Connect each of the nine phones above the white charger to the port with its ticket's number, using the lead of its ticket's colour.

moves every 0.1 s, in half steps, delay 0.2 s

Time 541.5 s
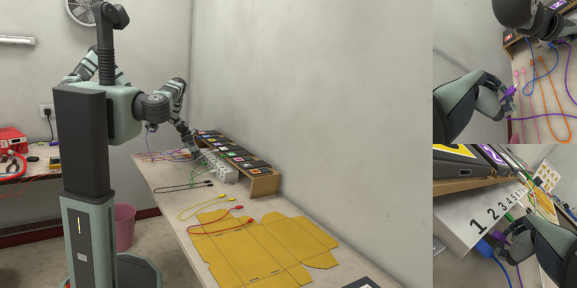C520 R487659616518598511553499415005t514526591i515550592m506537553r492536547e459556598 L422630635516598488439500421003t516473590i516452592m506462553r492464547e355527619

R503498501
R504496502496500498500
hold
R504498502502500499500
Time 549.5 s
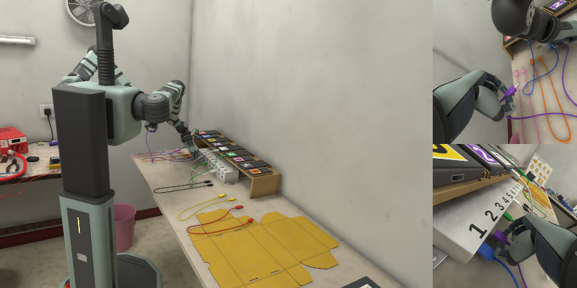C520 R487660616525596510543498410005t514526591i515550592m506538553r492536547e458560599 L421630635516598488439500421003t516473590i516452591m506462553r492464547e355527619

R498500497497496509500
R496500498497496509500
Rt502512494i502489493
Rt501507497i501493496m500500499
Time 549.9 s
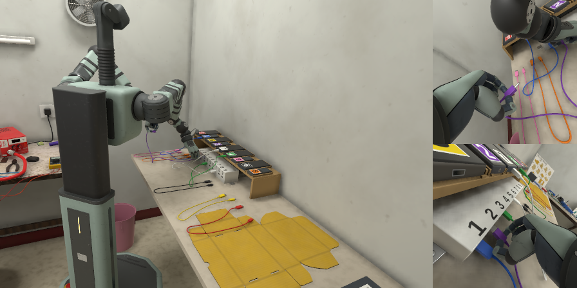C520 R486660616521597509546499411004t517527591i515550592m506538553r492536547e459559599 L422630635516598488439500421003t516473590i516452591m506462553r492464547e355527619

hold
Rt500507497
hold
hold
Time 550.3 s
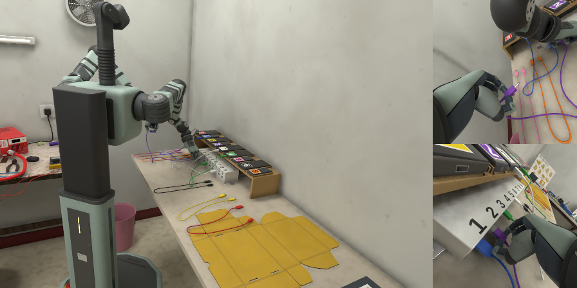C520 R486660616519598509547499411005t518526591i515550592m506538552r492536547e459558599 L422630635516598488439500421003t516473590i516452591m506462553r492464547e355527619

hold
hold
hold
R501498497496494505500
R501498497493486507500t499506498i501494497m500500501
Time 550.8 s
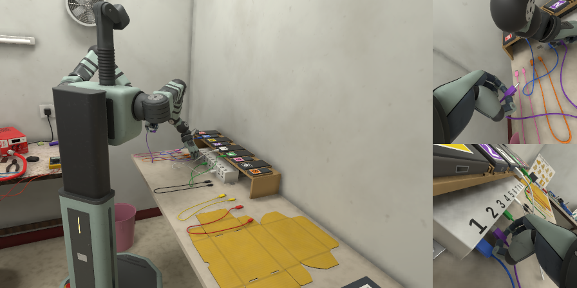C520 R486660616519598509546499411005t517526591i515550592m506538552r492536547e459558598 L422630635516598488439500421003t516473590i516452591m506462553r492464547e355527619

R501498497494484509500
R500498496495486508500t499505498i501495497
R500498496496492505500
hold
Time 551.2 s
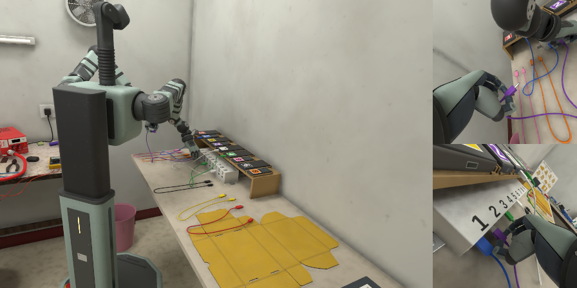C520 R486660616514599506554498416005t517526591i515550592m506538553r492536547e459558598 L422630635516598488439500421003t516473590i516452591m506462553r492464547e355527619

R499500498500498500500t500505498i501495498
Rm500499500
hold
Rm500499501r500500501
